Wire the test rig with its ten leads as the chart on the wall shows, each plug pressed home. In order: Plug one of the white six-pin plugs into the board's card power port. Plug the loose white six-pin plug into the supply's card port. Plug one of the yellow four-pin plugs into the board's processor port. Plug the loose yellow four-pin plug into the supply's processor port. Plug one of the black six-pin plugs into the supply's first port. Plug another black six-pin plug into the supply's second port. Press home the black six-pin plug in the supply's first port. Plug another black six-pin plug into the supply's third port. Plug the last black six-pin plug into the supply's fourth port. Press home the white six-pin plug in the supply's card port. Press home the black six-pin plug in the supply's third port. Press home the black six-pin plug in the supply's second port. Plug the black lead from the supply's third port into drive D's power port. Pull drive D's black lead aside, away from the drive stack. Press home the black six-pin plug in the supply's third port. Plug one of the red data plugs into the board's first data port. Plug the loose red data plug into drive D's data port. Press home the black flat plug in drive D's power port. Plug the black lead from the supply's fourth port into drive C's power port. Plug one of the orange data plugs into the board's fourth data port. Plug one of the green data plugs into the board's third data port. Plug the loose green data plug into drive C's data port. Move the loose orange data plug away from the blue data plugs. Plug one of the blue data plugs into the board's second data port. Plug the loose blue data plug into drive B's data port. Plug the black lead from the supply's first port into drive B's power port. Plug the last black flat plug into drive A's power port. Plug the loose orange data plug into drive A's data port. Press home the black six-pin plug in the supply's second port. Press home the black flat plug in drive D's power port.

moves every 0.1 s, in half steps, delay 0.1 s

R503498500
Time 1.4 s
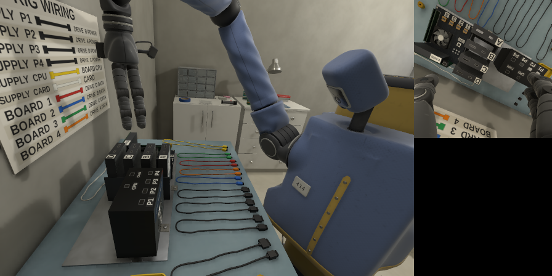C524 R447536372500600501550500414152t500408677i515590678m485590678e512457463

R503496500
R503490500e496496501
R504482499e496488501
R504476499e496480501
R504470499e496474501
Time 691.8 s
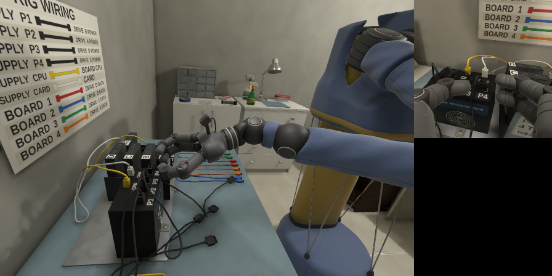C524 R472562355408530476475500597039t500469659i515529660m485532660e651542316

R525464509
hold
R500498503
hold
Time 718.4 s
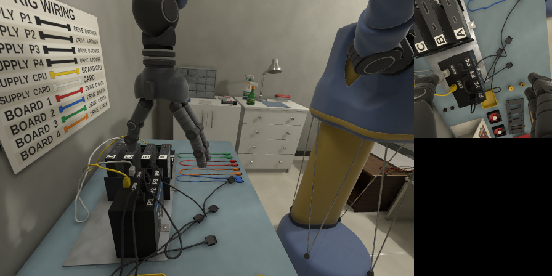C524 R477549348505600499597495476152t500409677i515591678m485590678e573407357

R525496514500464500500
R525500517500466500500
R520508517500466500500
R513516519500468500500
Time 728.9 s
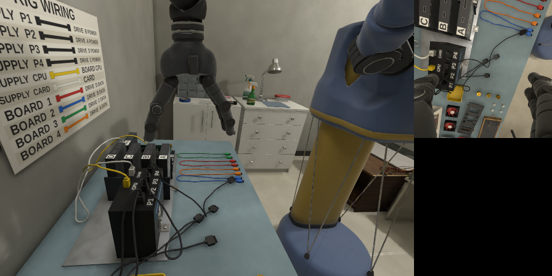C524 R490538353507600501596493527152t500408676i515591678m485590678e588403349

R536552534503470494500t500512500i500488500m500488500
R542564540503466494500t500511500i500490499m500489500
R541562539503466494500t500509500i500491499m500489500
R542562540503466494500t500507500i500490500m500489500
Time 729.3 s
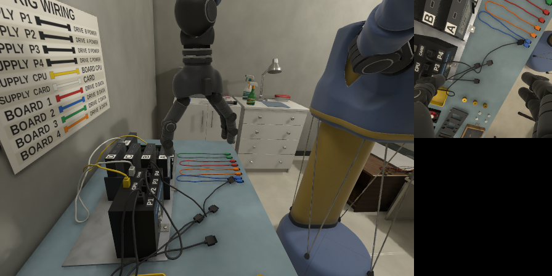C524 R497549359509599505588490546134t500421677i515578678m485577678e589409344

R543562542503466494500t500506500i500489500m500489500
R542562540504466496500t500506500i500489500m500489500
R541562539506466494500t500506500i500489500m500489500
R542562537506466494500t500507500i500489500m500489500
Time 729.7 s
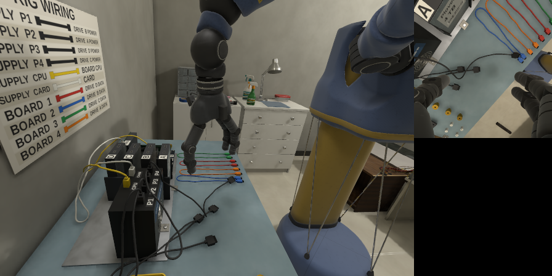C524 R506564368511599510573485567112t500430677i515564678m485563678e590421335

R543562539506466497500t500508500i500488500m500489500e509566463
R542560540506466497500t500509500i500495500m500496500e512568463
R543560539507466496500t500509500i500495500m500496500e515572463
R543562539506466497500t500509500e519578462
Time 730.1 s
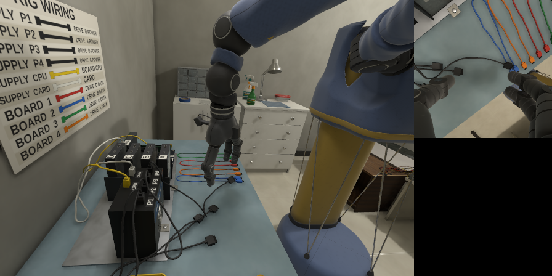C524 R515578376511598517553479582091t500439677i515554678m485553678e594435326

R539558537506468497500t500499500m500497500e519576465
R527536524504482499500t500509499i500489499m500489499
Rt500504500i500499500m500499500
R503496503500500500500m500502500
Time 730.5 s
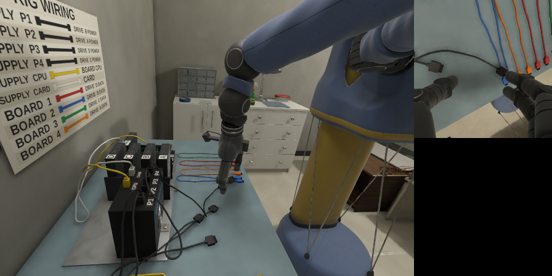C524 R521588382509597523537476590077t500447677i515546678m485546678e598448319

hold
hold
hold
hold
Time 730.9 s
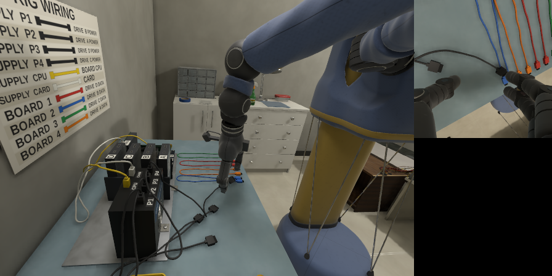C524 R521588382509597523537476590079t500448677i515550678m485550678e599448319

hold
R500498503
R497500503
R499500501
hold
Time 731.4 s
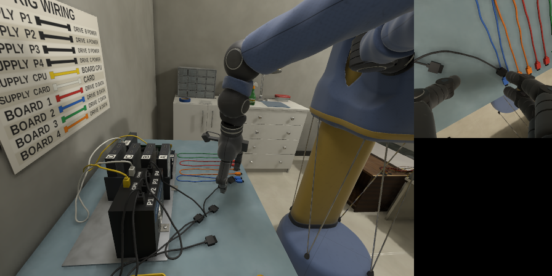C524 R521588382509597523537475590079t500448677i515550678m485550678e598448319

R501498501
hold
R500498503
R486514508
R470532515499498501500
R473536512
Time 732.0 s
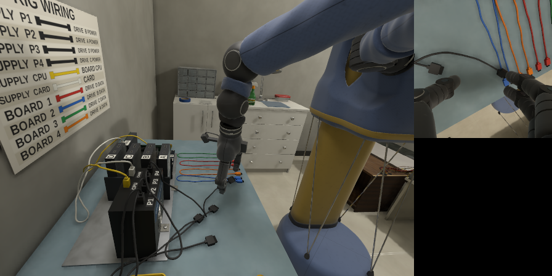C524 R519590382509597523537475590079t500448677i515550678m485550678e596450320

R487526507
R496518501
R496512499
R487504498500500500500
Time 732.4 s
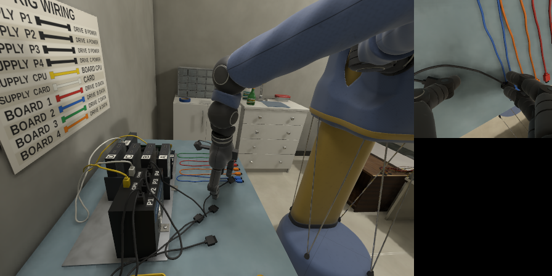C524 R515597383509597522536476590079t500448677i515550678m485550678e591455320

R476500498
R470498498
R473498498
R473496495
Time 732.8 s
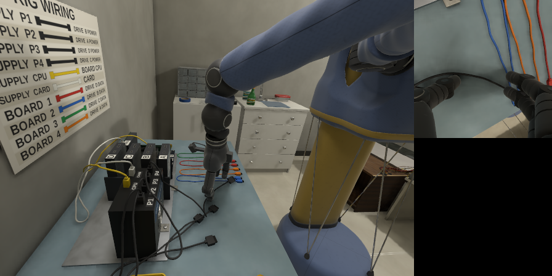C524 R510598383509597523536476590079t500448677i515550678m485550678e588457322

R473496495
R472496497
R473496498
R475496497
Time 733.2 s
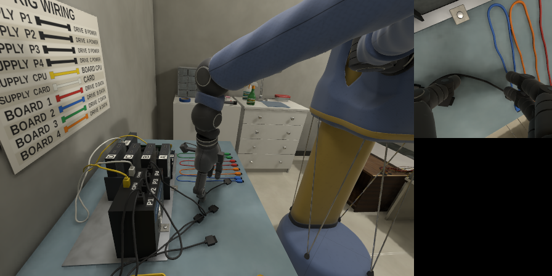C524 R504598381509597523536475590079t500448677i515550678m485550678e584457324

R475496497
R480488497e476498515
R487476498
R497448500
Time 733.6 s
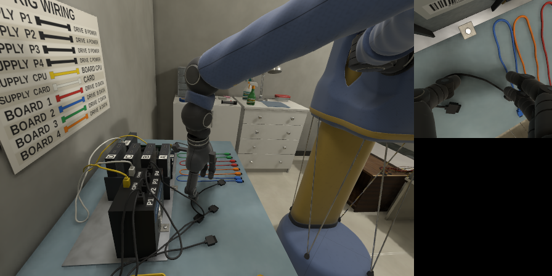C524 R498597380509597523536475590079t500448677i515550678m485550678e580457326

R501424501
R503440503
R503476503
hold
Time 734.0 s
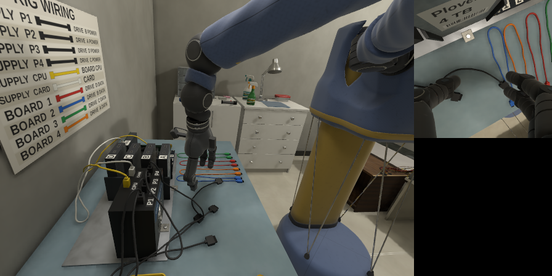C524 R498585380508597522536476590079t500448677i515550678m485550678e583449326

hold
hold
R503494503
hold
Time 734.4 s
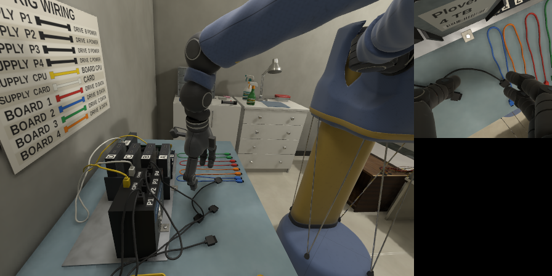C524 R498586380509597523536476590079t500448677i515550678m485550678e583450327

R503494503
hold
R503496503
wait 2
R507500493497484503500t500507495i500492494m500492494
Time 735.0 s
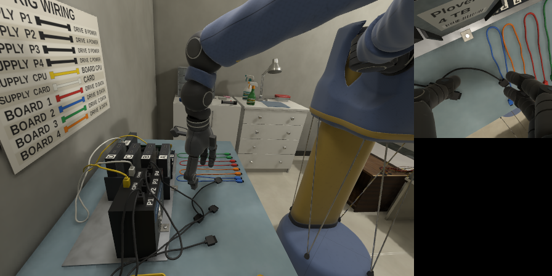C524 R498585380509597523536476590079t500448677i515550678m485550678e583449327

R510506485494470503500t500511488i500488487m500488487
R513508479493464504500t500512485i500487483m500487483
R513508482493464504500t500512487i500489488m500489488
R512508483494464503500t500509492i500495494m500495494e521520485
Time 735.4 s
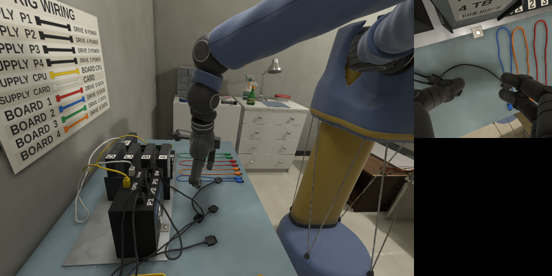C524 R499587377503598520520479596055t500459666i515537666m485537666e588452323

R512508483493464501500i500497499m500497499
R512506480491464503500t500503499i500496500m500496500
R512508480491464503500t500500503i500498500m500498500
R512508483492464500500t500501503i500492498m500492498
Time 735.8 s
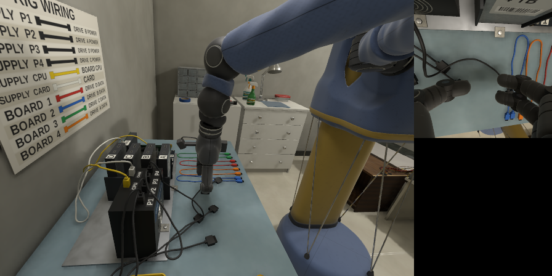C524 R501589372497599515493484599039t500469658i515531660m485531660e594455319

R512508483492464500500t500501500i500499500m500499500
R510508482492464500500t500501498
R512508480493464498500
R512508483493464498500
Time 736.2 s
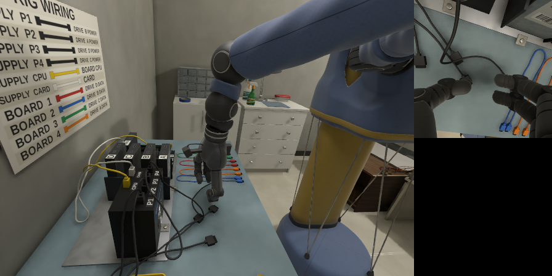C524 R503592368494599508466490594035t500470659i515527660m485527660e597459317

R512508483493464498500
R510508482492464497500e489508503
R510506482492464497500
R510506482492464497500
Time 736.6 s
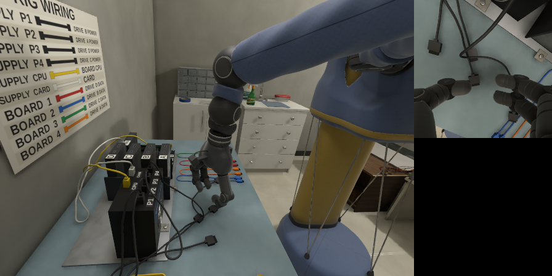C524 R505594363494600502442495581036t500470659i515528660m485528660e598461316

R510506485493466496500
R506504492496478499500
hold
hold
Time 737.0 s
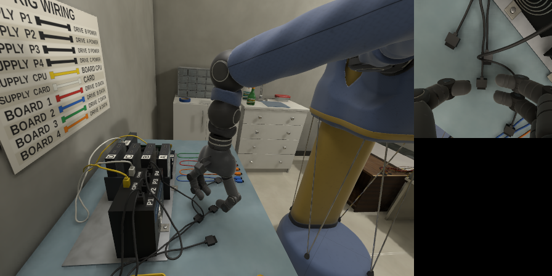C524 R507596359496600496425500566036t500470659i515528660m485528660e597462317

hold
R501496501
hold
R500498500
hold
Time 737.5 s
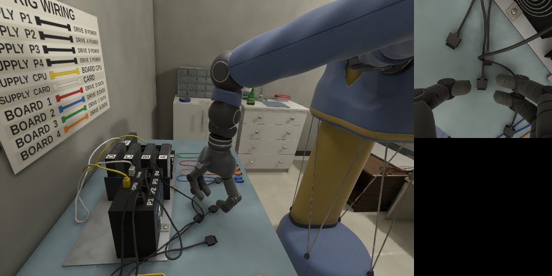C524 R507596359496600496424500565036t500470659i515528660m485528660e596462317

hold
hold
R507528507500494500500t500501500i500499500m500499500
R510554510500490500500
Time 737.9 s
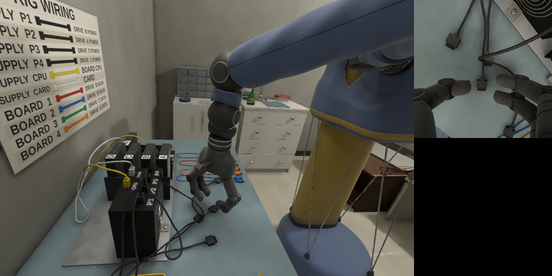C524 R507597359496600496424500565036t500470659i515528660m485528660e596463317

R504548504
R500524497
R500508497
hold
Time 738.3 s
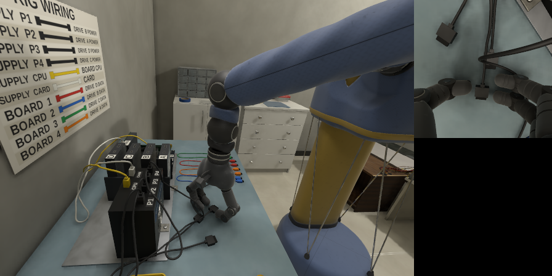C524 R507606360497600496422500562034t500471659i515527660m485527659e595470316

hold
hold
Rt500505500i500495500m500496501
hold
R503496503499498499500i500495500m500495500
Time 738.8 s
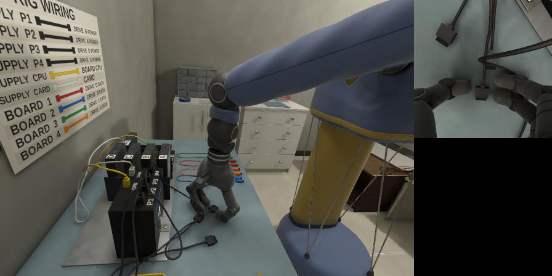C524 R507606359496600496422500562032t500472659i515526660m485527660e595470316

Rt500503500i500495500m500495500
R501498501i500495500m500495500
Rt500503500i500495500m500495500
Rt500504500i500495500m500495501
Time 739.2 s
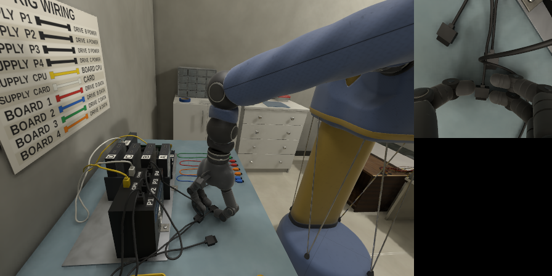C524 R507606359497600496421500561021t500476659i515520660m485520660e594470316

Rt500499499i500495500m500501500
Rt500498499i500495500m500501500
Ri500495500
Ri500495500
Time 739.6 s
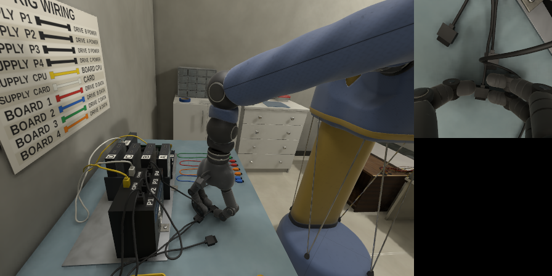C524 R507606359497600496421500561018t500476659i515514660m485519660e594470317

Ri500495500
Ri500495500
Ri500495499
Ri500494499
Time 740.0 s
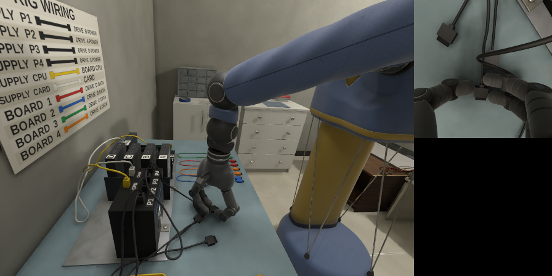C524 R507606359497600496421500561016t500475658i515508660m485519660e594470317

Rt500505499i500498499m500498500
Rt500511497i500495497m500494498
Rt500515493i500492494m500490495
Rt500515493i500490494m500488495
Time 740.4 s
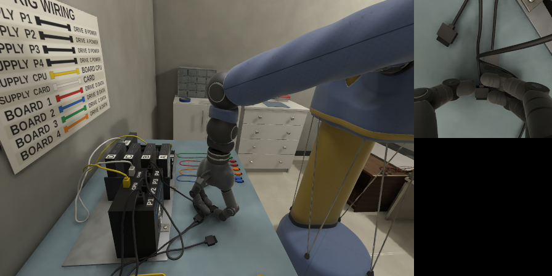C524 R507606359497600496421500561012t500478658i515505660m485519660e594470317

hold
hold
Ri500491495m500487495
Rt500513493
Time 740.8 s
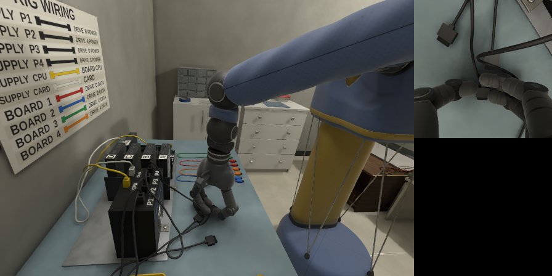C524 R507606359497600496421500561008t500481658i515504659m485519660e594470317

Ri500490494
R503492503
R501486501e499490501
R500476500
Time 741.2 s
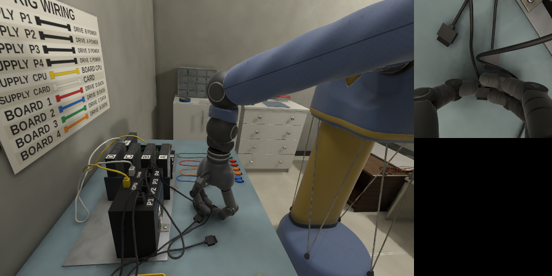C524 R507606360497600496421501561008t500481658i515503660m485519660e594470317

R499468499t500514493i500490494m500486494
R497462494
R496462493
R497476497t500515491i500489493
